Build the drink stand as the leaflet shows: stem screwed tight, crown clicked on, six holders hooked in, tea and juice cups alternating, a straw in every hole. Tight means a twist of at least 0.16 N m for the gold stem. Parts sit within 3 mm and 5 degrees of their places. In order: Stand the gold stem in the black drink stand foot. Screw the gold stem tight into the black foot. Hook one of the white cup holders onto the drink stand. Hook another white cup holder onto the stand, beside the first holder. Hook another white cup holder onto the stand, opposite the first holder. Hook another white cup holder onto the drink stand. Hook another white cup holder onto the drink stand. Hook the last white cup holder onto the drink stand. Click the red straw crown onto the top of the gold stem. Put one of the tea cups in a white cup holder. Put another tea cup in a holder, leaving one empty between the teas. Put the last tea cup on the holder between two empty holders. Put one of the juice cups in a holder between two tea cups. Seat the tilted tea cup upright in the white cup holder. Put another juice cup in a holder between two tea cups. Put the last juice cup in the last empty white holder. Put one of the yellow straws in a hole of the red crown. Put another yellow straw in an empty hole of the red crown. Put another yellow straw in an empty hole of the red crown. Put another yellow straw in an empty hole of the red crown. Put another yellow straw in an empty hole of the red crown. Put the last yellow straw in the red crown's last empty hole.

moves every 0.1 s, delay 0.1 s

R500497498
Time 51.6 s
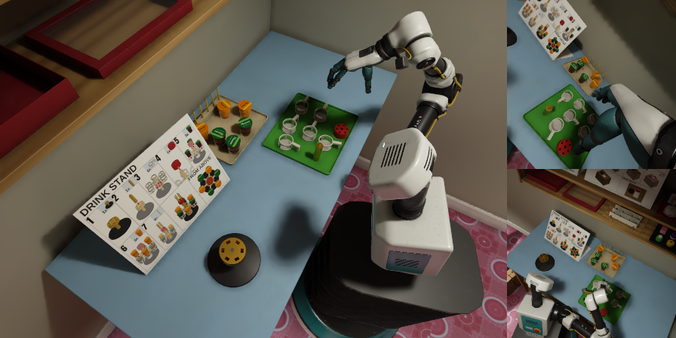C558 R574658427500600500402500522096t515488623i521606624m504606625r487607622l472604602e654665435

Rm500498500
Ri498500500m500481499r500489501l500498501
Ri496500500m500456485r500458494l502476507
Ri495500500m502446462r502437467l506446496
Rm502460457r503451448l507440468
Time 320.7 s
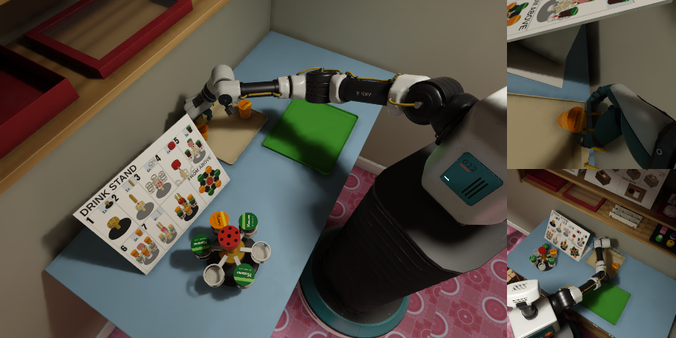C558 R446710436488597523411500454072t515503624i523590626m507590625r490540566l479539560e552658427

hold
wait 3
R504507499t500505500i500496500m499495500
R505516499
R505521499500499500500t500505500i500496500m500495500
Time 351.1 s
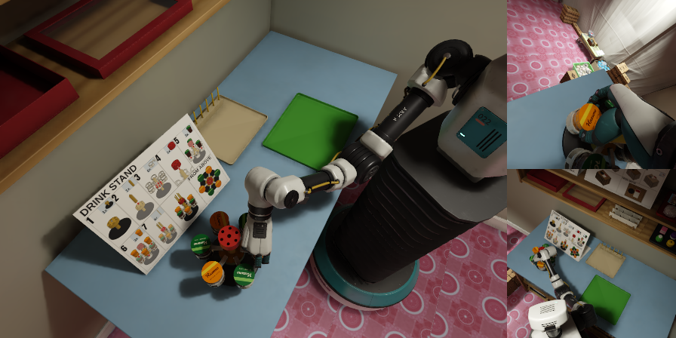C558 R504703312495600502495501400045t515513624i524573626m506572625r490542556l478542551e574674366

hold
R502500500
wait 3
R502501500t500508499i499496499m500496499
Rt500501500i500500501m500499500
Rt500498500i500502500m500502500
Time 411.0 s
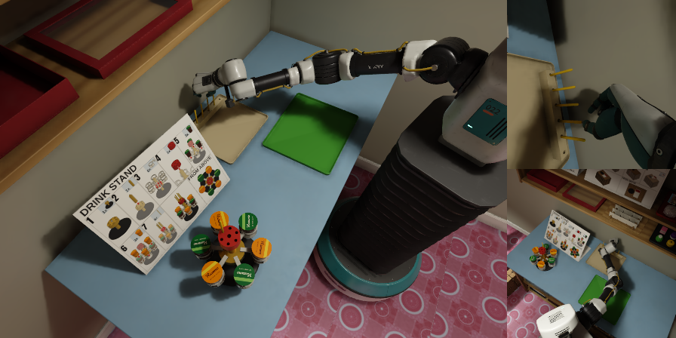C558 R450705466486588546401490488007t515531624i515562625m507544574r490541566l479539560e561659451

R506510502
R504508500
R502506498
hold
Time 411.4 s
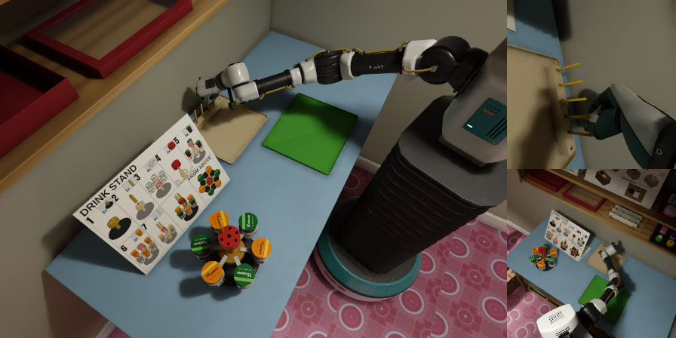C558 R452709467486588545401490488007t515531624i515562625m507544574r490541566l479539560e563660453

R502499499
hold
hold
hold
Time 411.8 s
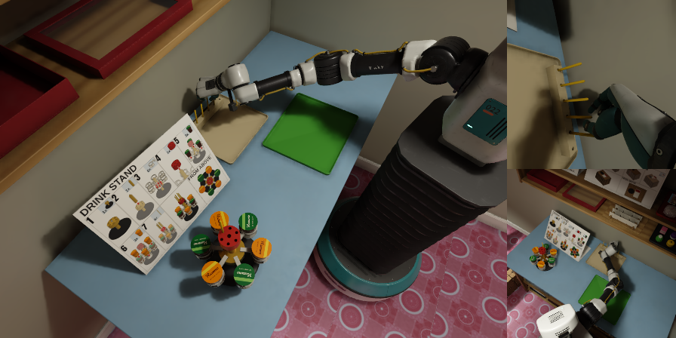C558 R452710467486588545401490488007t515531624i515562625m507544574r490541566l479539560e563661453

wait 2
R502498500t500504500i500496500
R502498501
Rt500504500i500495500
Rt500504500i501495500
Rt500504500i501495500
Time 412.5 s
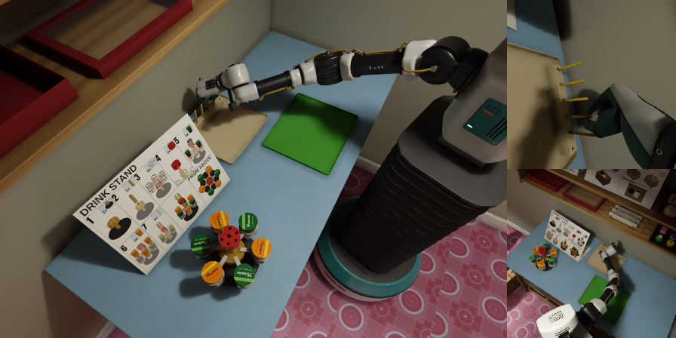C558 R452710467486588545401490488001t515535624i516559625m507544574r490541566l479539560e563660453

Rt500504500i501495500
Rt500500499i500497500
Rt501504498i501495498m500500499r500500499l500500499
Rt501505498i501494497m500500497r500500497l500500497
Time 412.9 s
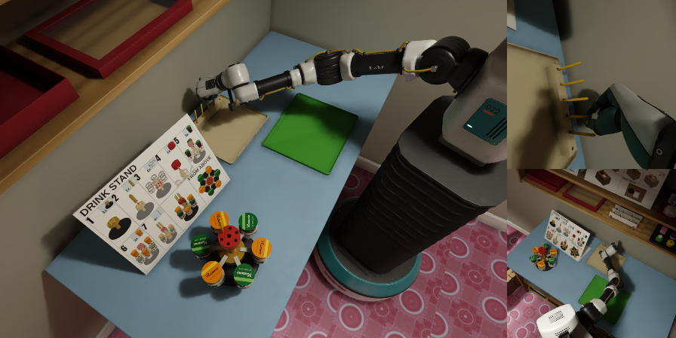C558 R452710467486588545401490488000t515537625i516555626m507544574r490541566l479539560e563660453

Rt501507499i501495498l501500497
Rm500500497r500500497
Rm500500497r500500497l501501498
Rm500500497l500500498
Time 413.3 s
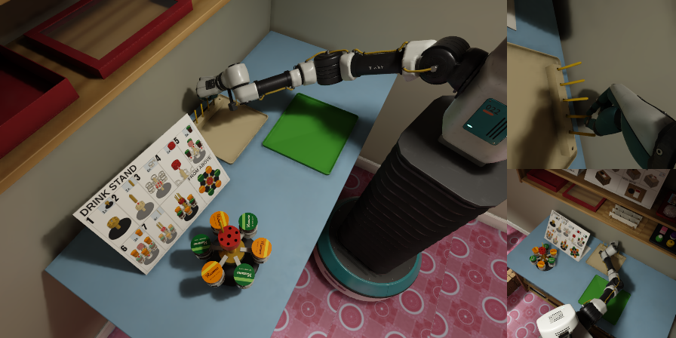C558 R452710467486588545401490488000t515538624i517554626m507544571r490540563l479539557e563660453

hold
Rm500500498r500501498l500501498
hold
R502497500
R502492500
R502486500
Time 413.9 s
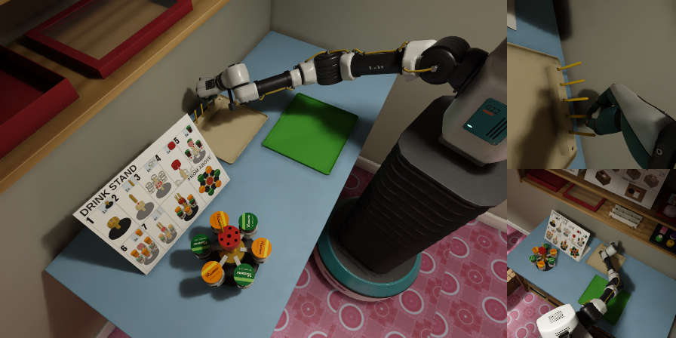C558 R452710467486588545401490488000t515538624i517555626m507544567r490541559l479541553e563660453

R502479500
R503474500
R503469499
R504467496500499500500
